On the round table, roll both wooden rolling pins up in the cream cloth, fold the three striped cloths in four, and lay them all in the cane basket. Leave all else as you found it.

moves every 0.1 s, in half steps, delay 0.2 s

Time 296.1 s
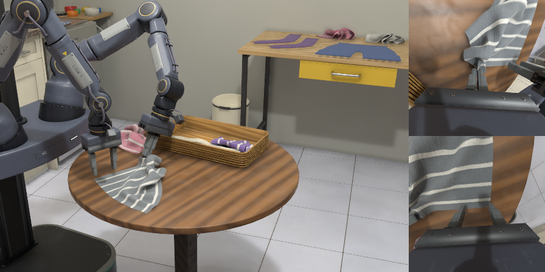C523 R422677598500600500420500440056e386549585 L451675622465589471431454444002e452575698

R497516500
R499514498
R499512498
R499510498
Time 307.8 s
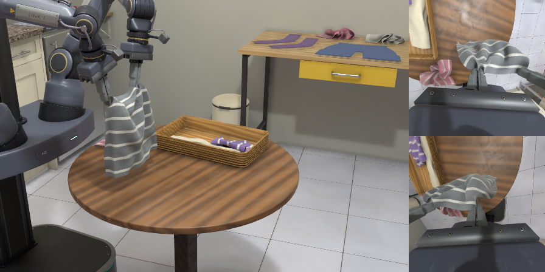C523 R430613586511597522455524414002e348537563 L445613615489597478455475414002e419540697

hold
hold
hold
hold
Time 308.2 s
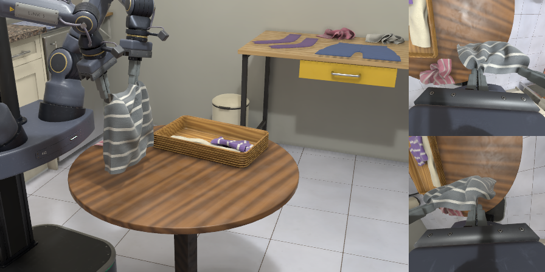C523 R430612586511597522456524414002e348537563 L445612615489597478456475414002e418540698

hold
hold
hold
hold
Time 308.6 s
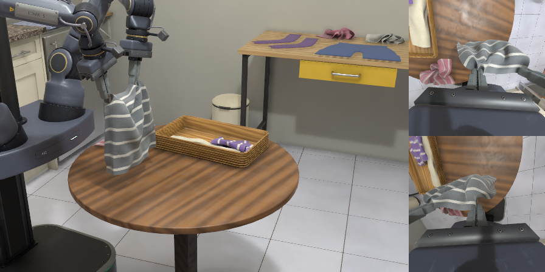C523 R430612586511597522456524414002e348537563 L445612615489597478456475414002e418540697

hold
hold
hold
hold
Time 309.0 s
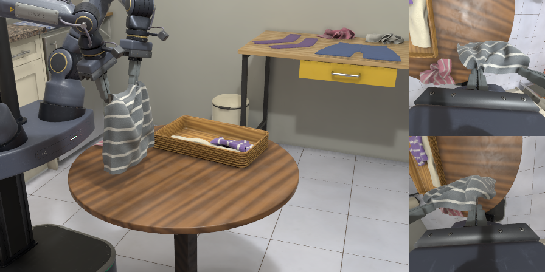C523 R430612586511597522456524414002e348537563 L445612615489597478456475414002e418540697

hold
hold
hold
hold
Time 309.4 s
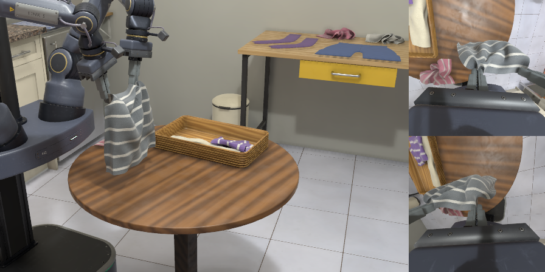C523 R430612586511597522456524414002e348537563 L445612615489597478456475414002e418540697

hold
hold
hold
hold
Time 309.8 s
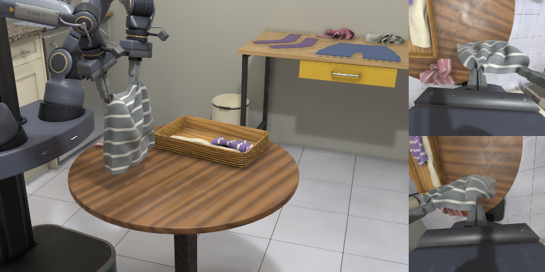C523 R430612586511597522456524414002e348537563 L445612615489597478456475414002e418540697

hold
hold
hold
hold
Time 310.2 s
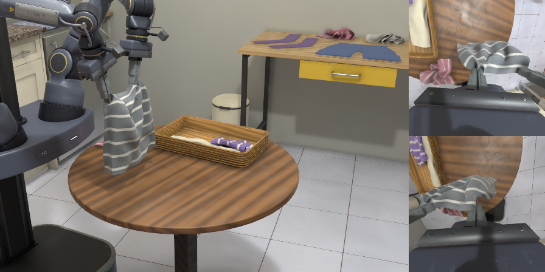C523 R430612586511597522456524414002e348537563 L445612615489597478456475414002e418540697

hold
hold
R491502504 L492502503
R484506505 L486506508502498499500
R476510508497500500500 L480510513
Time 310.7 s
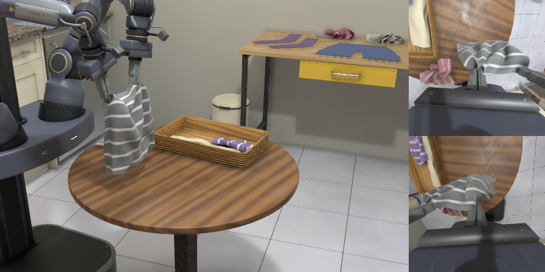C523 R430612586511597522456524414002e348537563 L445612615489597478456475414002e418540697

R474512509 L476514515502500499500
R473514510 L475516516502500499500
R470516510497498502500 L475516516503500498500
R470518510 L475518516
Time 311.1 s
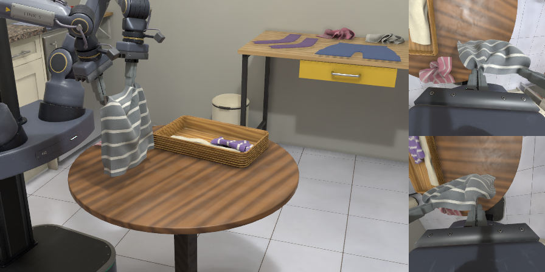C523 R426614588511597520456523414002e345536563 L442614618489597479456476413002e415539699

R476518511 L479518516
R482520506498500501500 L482520513503500500500
R488520504 L488518507
R494522502 L492520503
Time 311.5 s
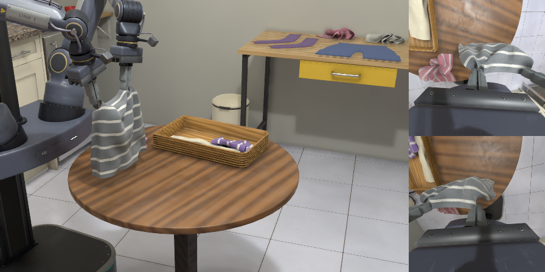C523 R420618590510598519456522413002e342536564 L437618621490598480456478413002e412538701

R497522502 L498522501
R500524500 L500524500
R502524499 L502524499
R503522498 L503522498
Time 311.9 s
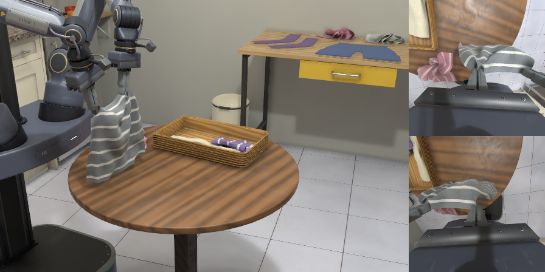C523 R419622590510598519456521413002e343536564 L436622622490598481456479413002e413538700

R503522498 L504522499
R506520495 L508520497
R512518493 L511518494
R518516491 L517516490
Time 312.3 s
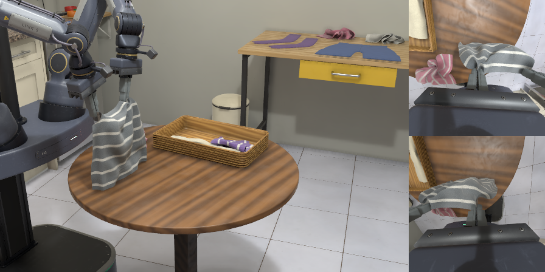C523 R420627590509598519456521413002e345536563 L437627621490598481456479413002e415539699

R523516488 L525516486e532516489
R528512484 L531514484
R532514483 L532514483
R535512484 L534512482
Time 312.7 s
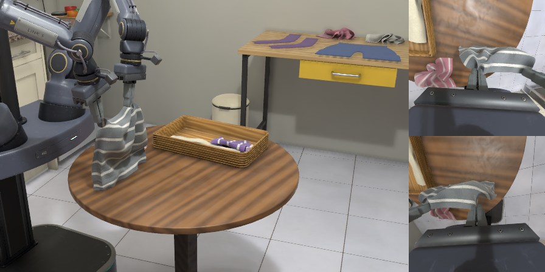C523 R424631588509598519456521413002e350538562 L440631619490598481456479413002e420541697

R536514481 L536512481
R536514481 L537514482499500498500
R534514482 L532514483
R531514484 L531516484
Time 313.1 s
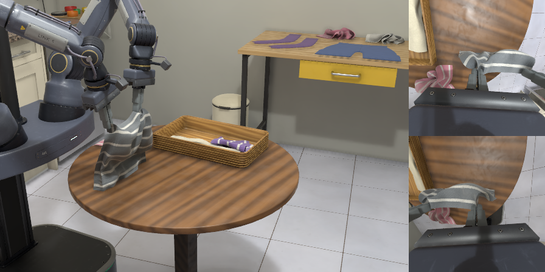C523 R431634584509598519456521413002e357541561 L448634615490598481456479413002e427545693

R531516484 L530516483
R531518484 L531516484
R531518484 L531516484
R531516484 L531518484
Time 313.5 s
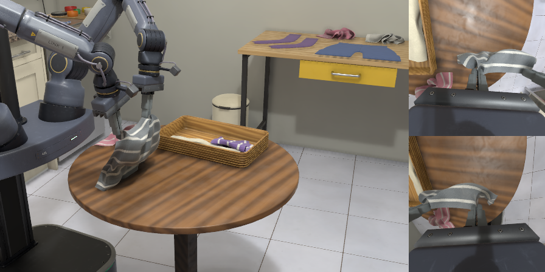C523 R438638580509598519456521413002e364544559 L455638612490598481456479413002e432549689

R531516484 L531518484
R531518484 L531518484
R530518483 L531518484
R530518483499500498500 L531518484
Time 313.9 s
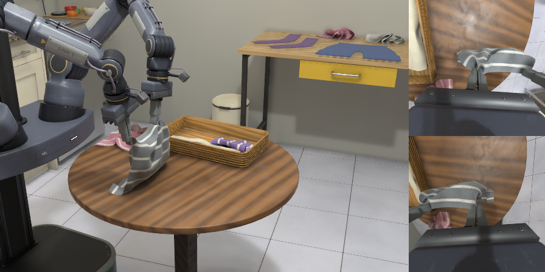C523 R445641577509598519456521413002e370548558 L461641608490598481456478413002e437553685

R531518484e530526487 L531518484
R531518484 L531518484
R531518484 L530516483
R531518484 L530516483e523532480
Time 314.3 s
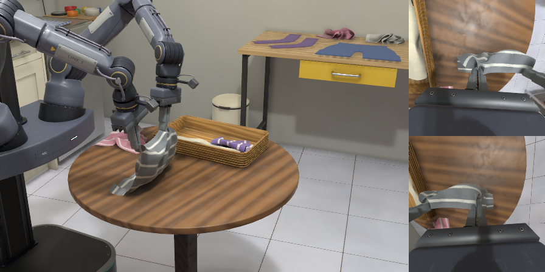C523 R452646573510598518456521413002e376552556 L468646605490598481456479413002e441557681

R531518484 L531518484
R534518482 L534520485
R537518482 L536520481
R536520481 L536520481
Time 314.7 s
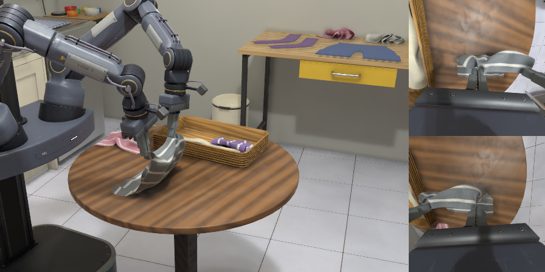C523 R458650570510598518456521413002e382558555 L475650601490598481456479413002e446563677

R536522481 L536520481
R534520482 L534520482
R531518484 L532518483
R529516486 L529516486
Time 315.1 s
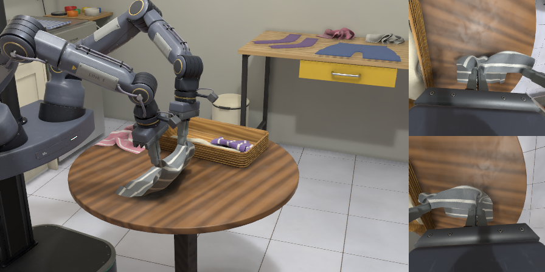C523 R466654566510598518456521413002e389565554 L483654597490598481456478413002e450570671

R525514486 L526514488
R520512490 L520512490
R514508492 L514508492
R508504497
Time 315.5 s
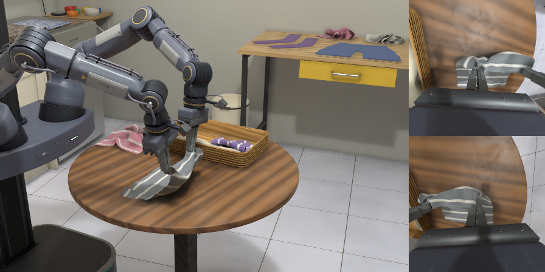C523 R473658563510598518456521413002e394571555 L489658594490598481456478413002e452576667

hold
L498498501
hold
hold
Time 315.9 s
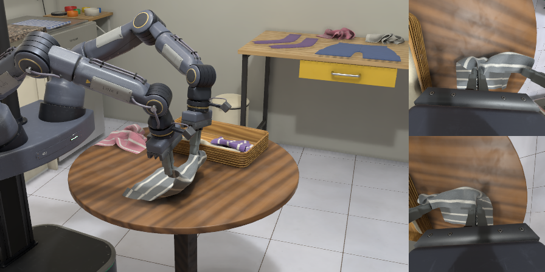C523 R475659562510598518456521413002e396573555 L491659593490598481456478413002e453578665

R505502496499500496500 L505502496499500496500
R512504493497500492500 L512506493497500492500
R520508490494500489500 L519508488494500489500
R523510488492500486500 L523510488492500486500
R525512486491500484500 L525512486492500483500
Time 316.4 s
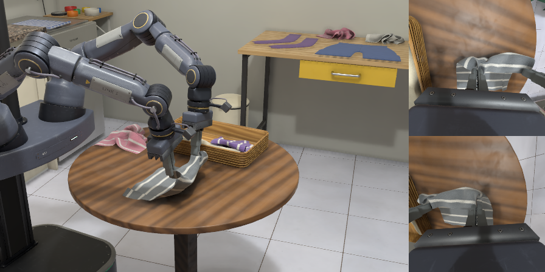C523 R476660561512598518456521413002e396574555 L493660592493598480455479413002e453578665

R525512486492500483500 L526512488492500483500
R526512488494500485500 L525510486492500486500
R523512488493500488500 L523510488493500488500
R520510490493500488500 L522512489493500488500
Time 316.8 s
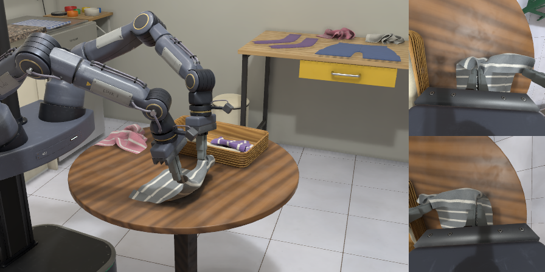C523 R482662558522597512458521411002e396574555 L498662590503597475453479414002e453579664

R518510491493500488500 L518512491493500488500
R517512490494500489500 L517512492494498489500
R518512491494500489500 L517512492494498489500
R517512492494500489500 L516512491494500489500
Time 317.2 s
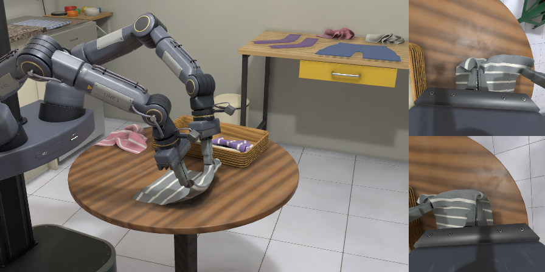C523 R486665556531595508460520411002e397576555 L503665587511595470451479416002e454580664

R515512494494500489500 L514512492494500489500
R512512493496500491500 L514512492496500491500
R510510493496500491500 L512510493496500491500
R508508494497500492500 L509506496497500492500
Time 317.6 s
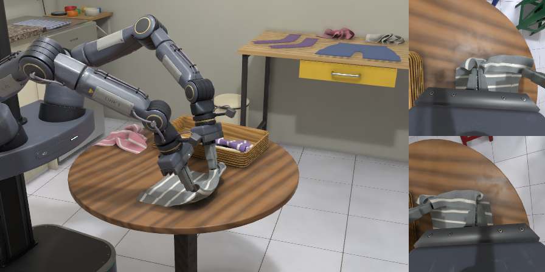C523 R490668554538593504462520410002e398577555 L506668585518592466450479416002e454581663

R508506497498500494500 L506504498498500494500
hold
L500500500
hold
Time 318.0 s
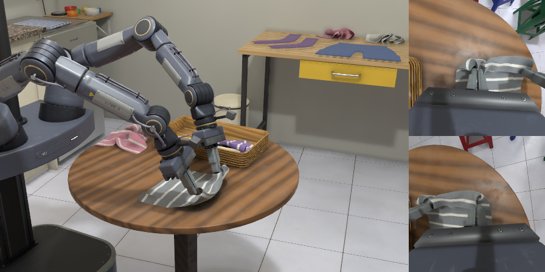C523 R493670553542591502462520409002e399579555 L509670584523591464449480416002e454582663

hold
R497498500500500500510 L498498501500500500510
R496498498500500500517 L500498503500500500517
R496498495 L502498506
R495498494500500500527 L502498509500500500527e506508508
R495498494 L502498509e506508508
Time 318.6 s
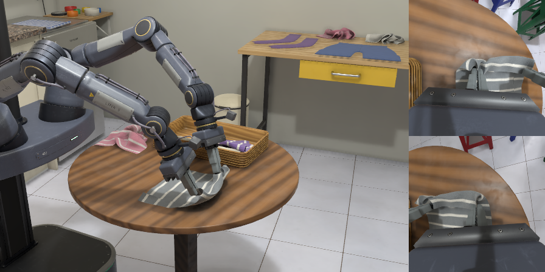C523 R493670552543590502462520409002e399579555 L509670584523590464449480417002e454582663

R492498493500500500518 L502500509500500500515e505508506
R494498492 L502500509
R494496492 L502496509500500500505
R492490493 L502490509
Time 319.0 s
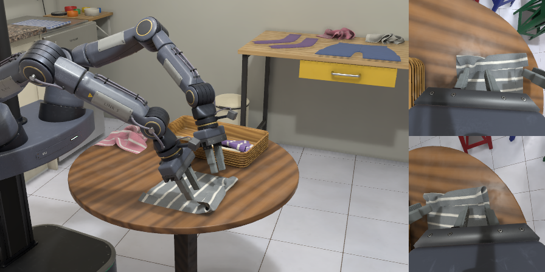C523 R492670551542591502462520409038e398579554 L510670586523591464449480417038e455583664

R491484494500500500503 L500484510500500500505
R488474494 L497472512
R485466496 L494464515500500500505
R480458497 L490458517
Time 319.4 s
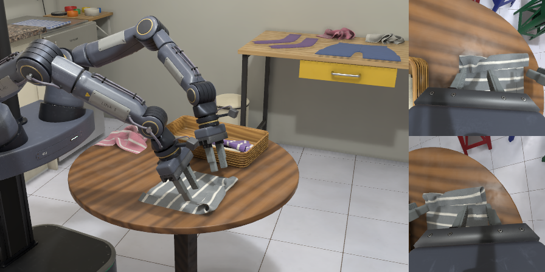C523 R491669549542590502462520409041e397577553 L511669587523591464449480417048e455582666

R479458498500500500503 L490458517500500500505
R479464498 L489464518
R476472498 L488472521
R470480500500500503500 L481480524503500500500
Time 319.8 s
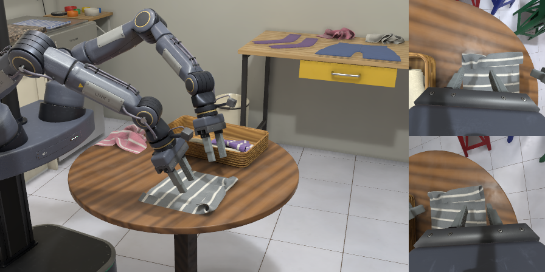C523 R487661549542591502462520409044e393572552 L509661590523590464449480417058e453576670

R462486503499500506500 L473486528505500504500
R449490508500502510500 L462490533508500507500
R436492511501502514500 L454492542512498509500
R426492515500502517500 L443492548514498509500
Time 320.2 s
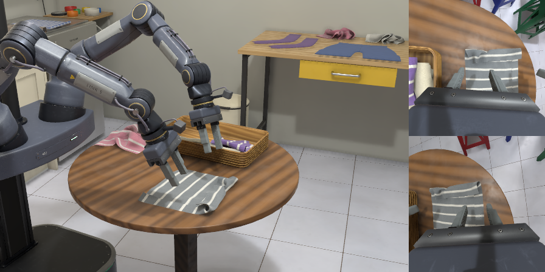C523 R482657549541591502462519409044e388566552 L506657595522591466449481416058e451571673

R419492516498502521500 L436492551518500511500
R414492519498504524500 L432492553520500513500e482472519
R413494520499504526500 L429494556521502514500
R414496519501502524500e475476504 L431496554521502514500
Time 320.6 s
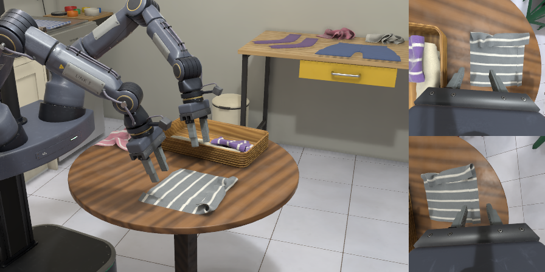C523 R467656551530595501459514410044e383559554 L495656604516595475450486414058e446564677

R416496521501500524500e477480502 L431496552521502514500
R423496518500500523500 L439494546518500511500
R435494516498500521500 L447496542516500511500
R450496513499502516500 L457496532513502508500
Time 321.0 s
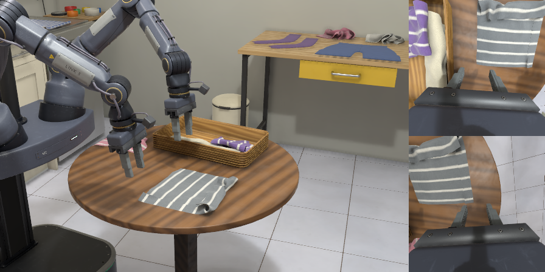C523 R450655555513599501455507411044e377553556 L481655615507599489450494413058e442558681

R460496510500500510500 L468496524510502507500
R476498505500500507500 L481498512
hold
hold
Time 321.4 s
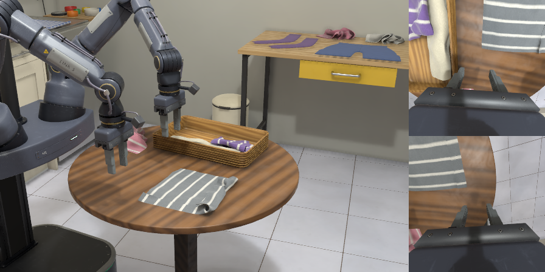C523 R439654558502600500454501411044e374550558 L472654622501600498450499413058e439555682

L500498500
R500500503499500498497
R508506507494500502500
R515514514489500506500
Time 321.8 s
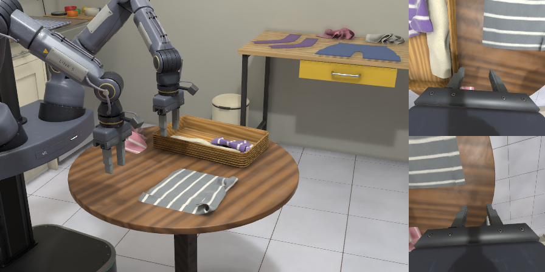C523 R438654558500600500454500411044e374550558 L471654623500600499450499413058e439554682

R526522521482500509500
R531526524477500510500
R533528528476500511496
R536530528477500512494
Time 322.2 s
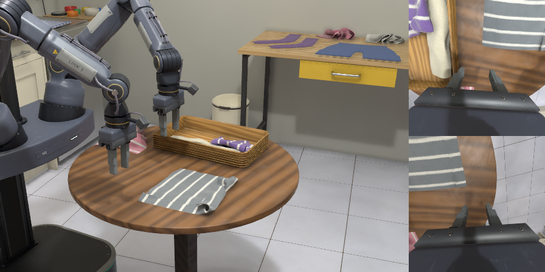C523 R441657560496600493455492411041e380552562 L471654623500600499450499413058e439554682

R534530525477500512500
R531532522478500511500
R524530515482500509500
R519528508486500505500
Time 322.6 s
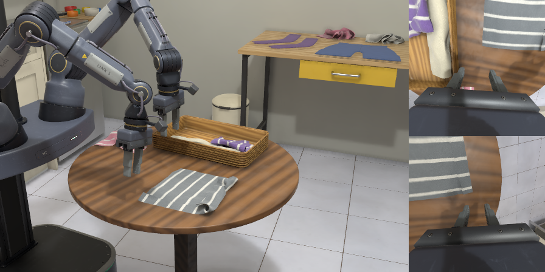C523 R448663566488596477456474414035e394559573 L471654623500600499450499413058e439554682

R512526499490500503500
R508526497494500502497
R505526496496500501500
R504526495497500502500
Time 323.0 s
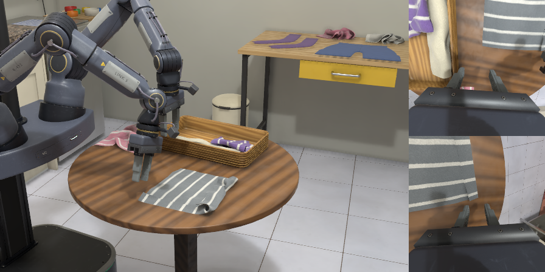C523 R453670568483593466458462418035e402566581 L471654623500600499450499413058e439554682

R504524495497500502500
R504522495
R502516496497498500500
R500512497
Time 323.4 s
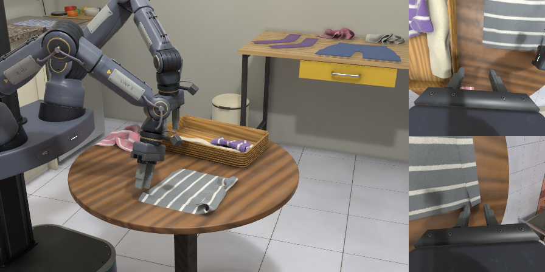C523 R454675567481591464458459419032e405571582 L471654623500600499450499413058e439554682

hold
hold
hold
R498498497
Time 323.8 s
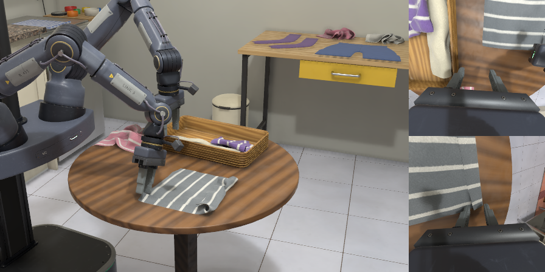C523 R455678566481591462459458419032e406574583 L471654623500600499450499413058e439554682

R495498494
R493500490
R493500490
R493498490
R493496490
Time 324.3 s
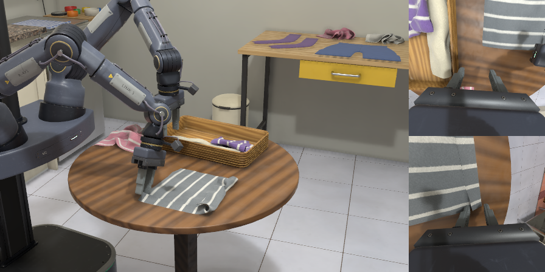C523 R454678565481591462459458419032e406573582 L471654623500600499450499413058e439554682

R494496492
R495494494
R495492494
R496490495
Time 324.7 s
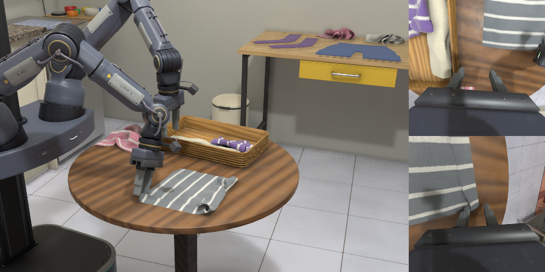C523 R453678563481591462459458419032e406572581 L471654623500600499450499413058e439554682

R496490495
R498490494
R497492492
R497494492
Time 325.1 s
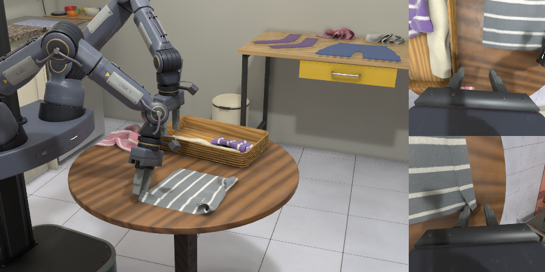C523 R453676562481591462459458419032e405571580 L471654623500600499450499413058e439554682

R495496494
R496498491
R496500491
R496502491
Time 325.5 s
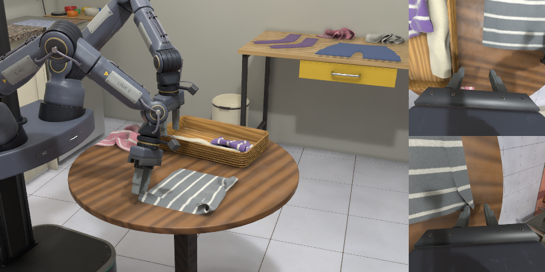C523 R453675561481591463459458419032e404571579 L471654623500600499450499413058e439554682

R495502494
R496502495
R498500497
hold
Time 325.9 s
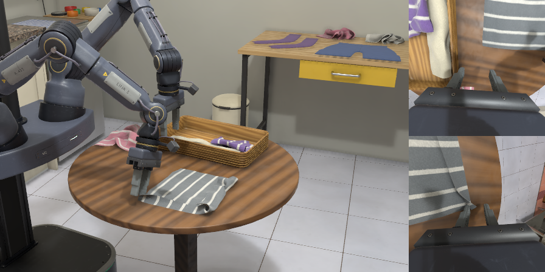C523 R452676559481591462459458419032e404571579 L471654623500600499450499413058e439554682

hold
hold
R499500498503502498503 L501508492
R499502498509500496504 L504518482500502500500
R499504496514500492500 L510528473
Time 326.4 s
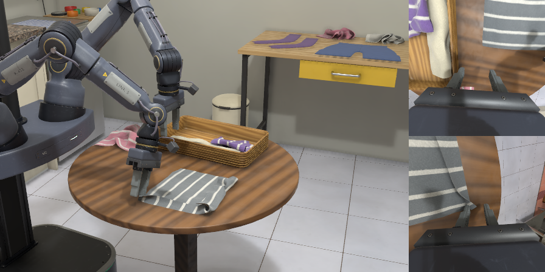C523 R452676559481591462459458419032e404571578 L471654623500600499450499413058e439554682

R499504496517500492506 L512534469502504499500
R499504496518500491500 L514538465
R500506497520500490500 L512542463500504500500
R499504498517500490500 L514540465
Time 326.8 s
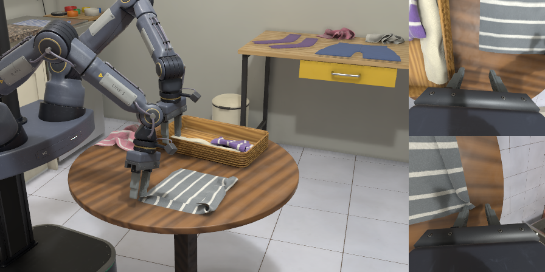C523 R452677558485594470457467416038e402569574 L473660618500600499449499414058e443559677

R499504498517500490500 L512542466500502500500
R499504498517500492500 L508536471499502498500
R500506497515500494500 L506532478499502498500
R502506499512500493500 L504528485
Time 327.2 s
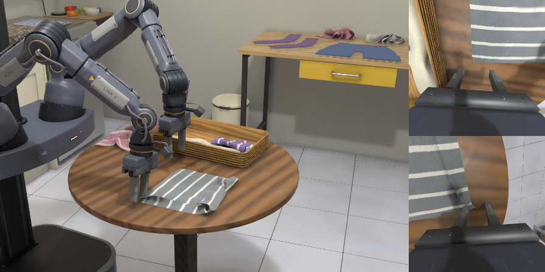C523 R452678558492598483455481413038e398568566 L476668611499600500447500415058e447566669

R500504500512500493500 L500528490
R500504500512500493500 L500526493
R500504500511500494500 L500524493
R500504500509500496500 L499524496
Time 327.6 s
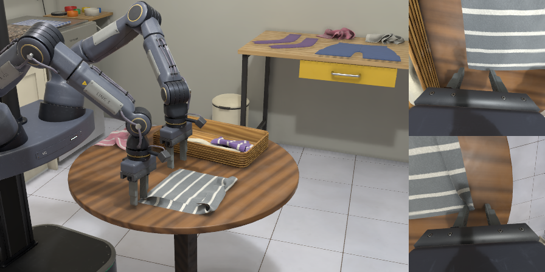C523 R453680557497600493455492411038e396569560 L477675607500600500446500416058e449571665

R500502500506500495500 L499520496
L500516497
L500510497500502500500e508516497
L499506498e506512501
